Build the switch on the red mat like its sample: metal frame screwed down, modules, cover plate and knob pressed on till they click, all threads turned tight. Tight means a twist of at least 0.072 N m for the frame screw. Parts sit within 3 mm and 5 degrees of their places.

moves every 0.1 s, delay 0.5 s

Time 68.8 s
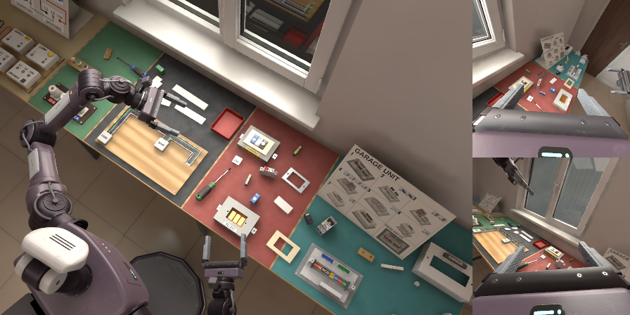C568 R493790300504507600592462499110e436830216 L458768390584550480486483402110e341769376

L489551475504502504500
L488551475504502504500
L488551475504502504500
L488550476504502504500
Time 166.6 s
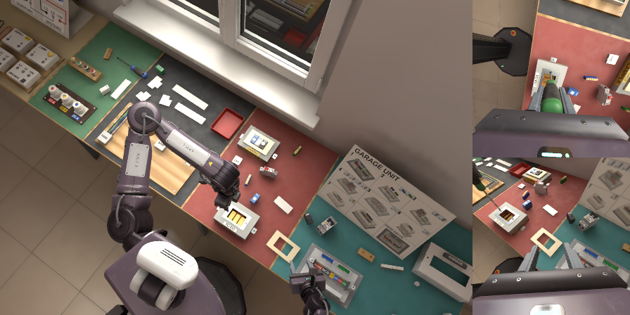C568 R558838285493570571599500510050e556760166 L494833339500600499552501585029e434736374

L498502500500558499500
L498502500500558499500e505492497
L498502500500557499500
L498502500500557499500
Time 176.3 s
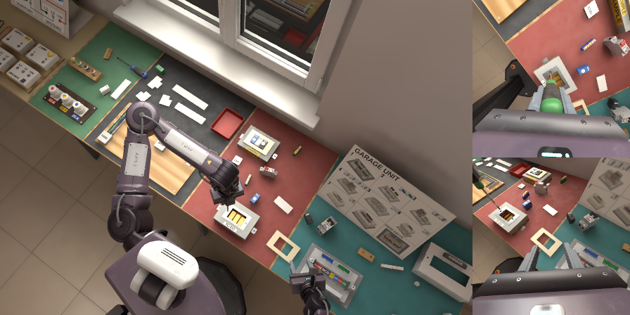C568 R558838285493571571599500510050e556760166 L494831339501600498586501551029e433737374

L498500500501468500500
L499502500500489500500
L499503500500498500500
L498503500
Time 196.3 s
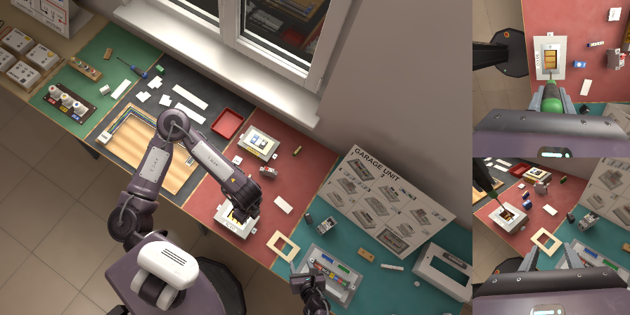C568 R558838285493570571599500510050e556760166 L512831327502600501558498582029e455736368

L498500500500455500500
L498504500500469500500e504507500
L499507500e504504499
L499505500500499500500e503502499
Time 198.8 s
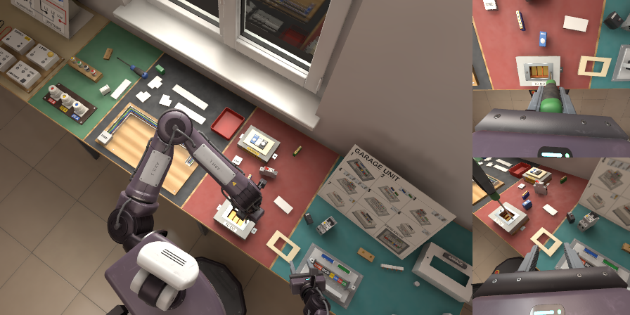C568 R558838285493570571599500510050e556760166 L511833326500600499569499428029e458723362

L498501500500521499500
L499501500500519500500
L499501500500519500500e502502500
L499501500500520500500e500507505
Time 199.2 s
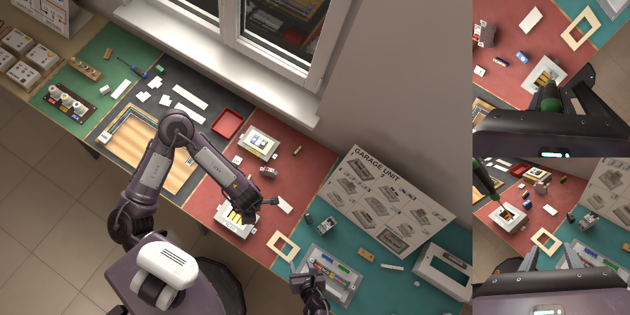C568 R558838285493570571599500510050e556760166 L511833326499600499491499400029e460719358

L498501501500519499500
L498501501500519499500
L499501500500519499500
L499501500500519500500
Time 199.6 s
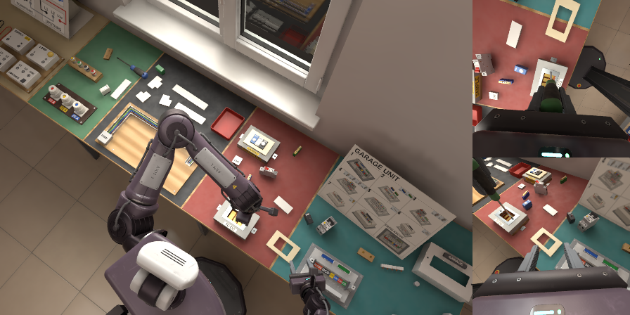C568 R558838285493570571599500510050e556760166 L511833326499600500458499409029e460718357

L499501500500520500500e502502500
L499501500500522500500e500506504
L498501500500535500500
L498501501500545499500e501498498
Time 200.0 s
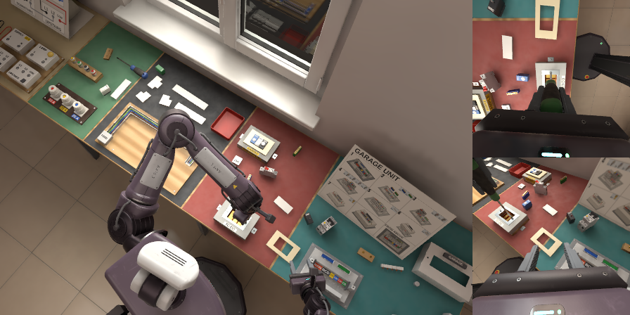C568 R558838285493570571599500510050e556760166 L511833326499600500433499425029e460719358

L498497500500532499500e498501502
L499493500500508500500
L499493500500478500500
L499496500500458500500
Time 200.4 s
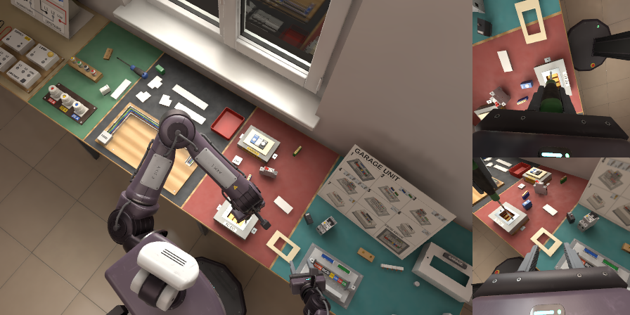C568 R558838285493570571599500510050e556760166 L511833326499600501414499449029e460719358

L498499500500462500500
L498500500500474500500
L499500500500480499500
L498499500500481499500
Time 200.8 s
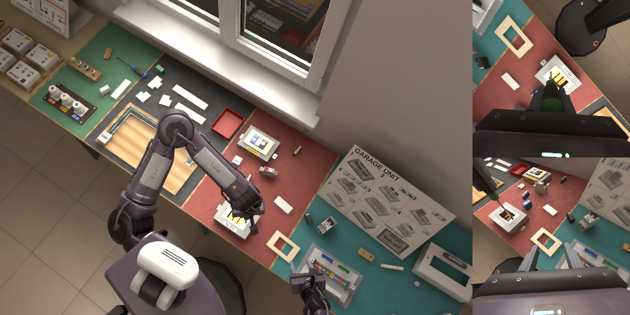C568 R558838285493570571599500510050e556760166 L512831326499600501401499483029e459719358

L498499500500482500500
L499499500499479500500
L499500500499466500500
L498500500500452500500
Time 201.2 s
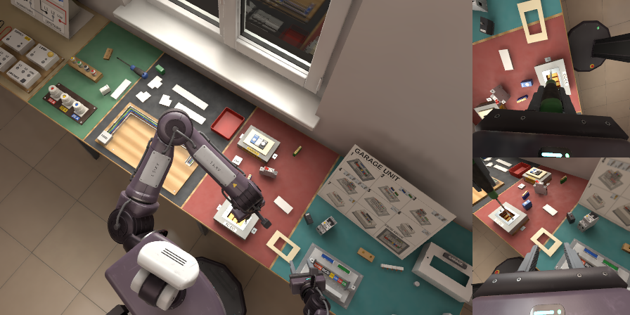C568 R558838285493570571599500510050e556760166 L511831326499600500420499440029e459722360

L498499499500445500500e498510506
L499499500500446500500
L498499500500460500500
L499499499500474499500
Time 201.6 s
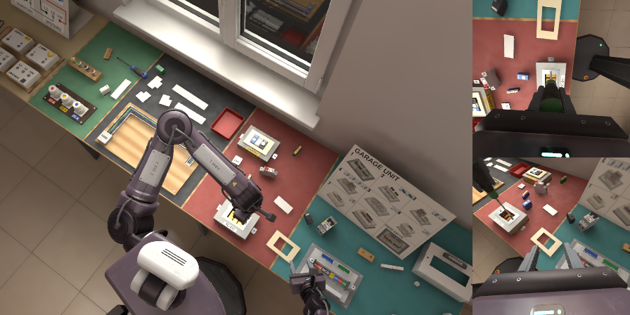C568 R558838285493570571599500510050e556760166 L511831326499600500442499418029e458724362

L498500500500480500500
L499500500500482500500
L499499500500482500500e502498498
L498499500500479500500
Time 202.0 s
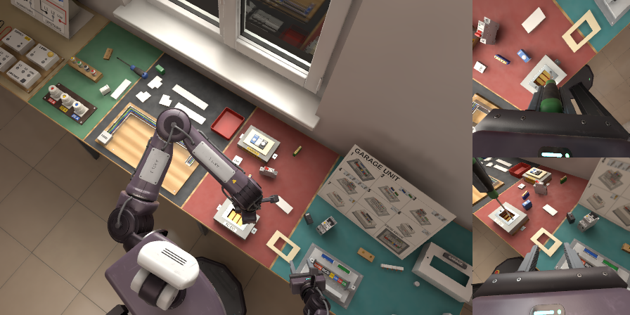C568 R558838285493570571599500510050e556760166 L511831326500600499523499403029e456730366

L498499500500466500500e500503501
L499499500500454500500
L499499500500461499500
L498500500500474499500
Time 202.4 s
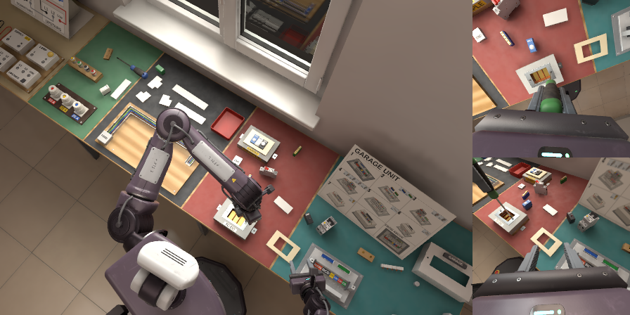C568 R558838285493570571599500510050e556760166 L512831326500600499549499413029e456732366

L498500500500480500500
L499499500500481500500
L499499500500482500500e501501500
L499499500500482500500
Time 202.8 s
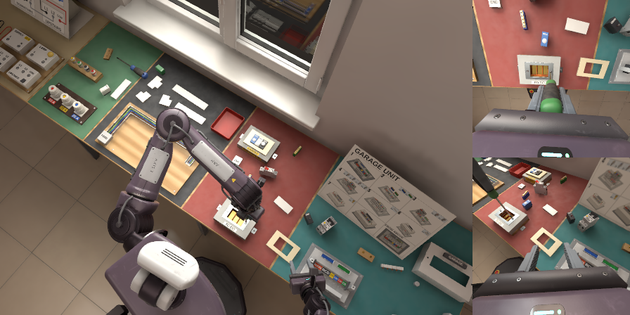C568 R558838285493570571599500510050e556760166 L512831326501600499585499448029e456732367

L499499500500481500500
L498499500500481500500
L498500500500482500500
L498500500500482500500
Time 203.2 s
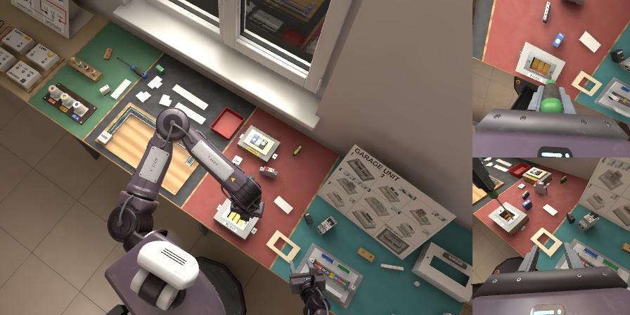C568 R558838285493570571599500510050e556760166 L512831326502600499598498481029e455735368

L499499500500481499500e500496499
L499499500499479499500e501491496
L498499500499466500500
L498499500500452500500e501500500
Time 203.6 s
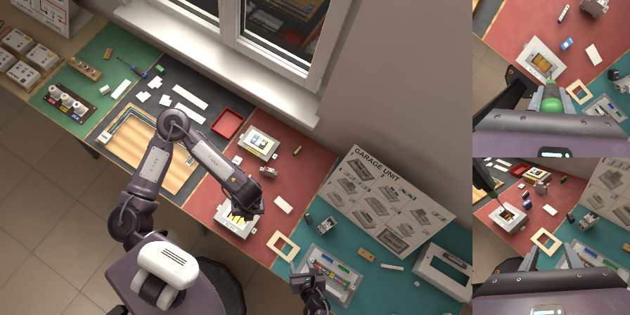C568 R558838285493570571599500510050e556760166 L512831326501600500600499510029e455736368

L499499501500445500500e503495497
L499499500500444500500
L499499500500444500500e503500499
L498500500499448500500e502496498
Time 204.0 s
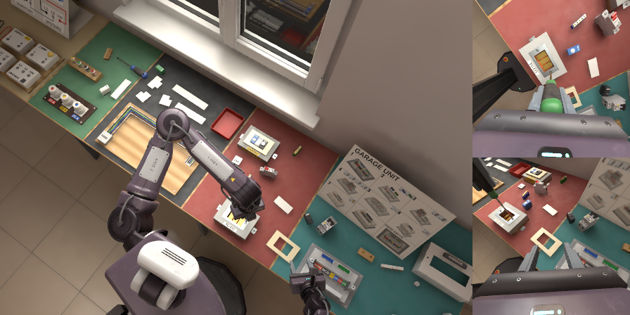C568 R558838285493570571599500510050e556760166 L512831326502600500592498539029e455735368

L498504500500467500500
L498508500
L498506500500498499500
hold
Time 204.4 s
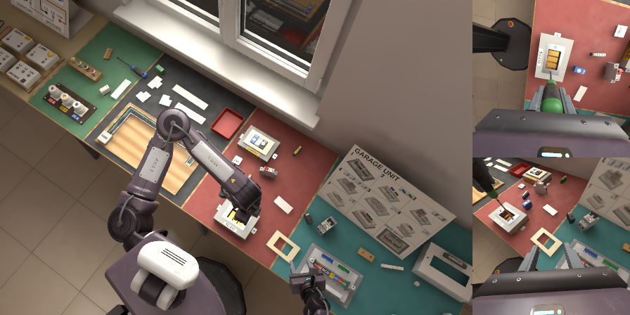C568 R558838285493570571599500510050e556760166 L512831326502600501537498593029e456735368

hold
hold
L499501500500524500500e501495498
L499501500500548500500
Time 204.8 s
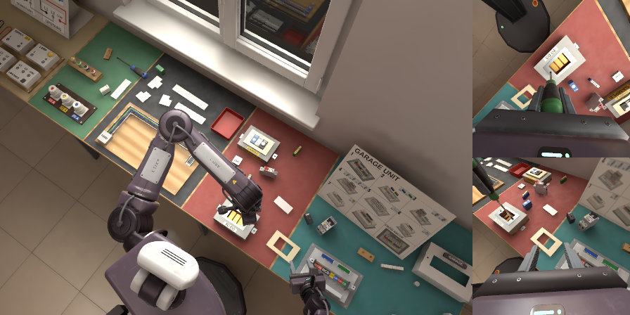C568 R558838285493570571599500510050e556760166 L512833326501600502488499599029e457735367

L499501500500557500500e501490496
L499501500500558500500
L499501500500558499500e501490495
L498501499500558499500
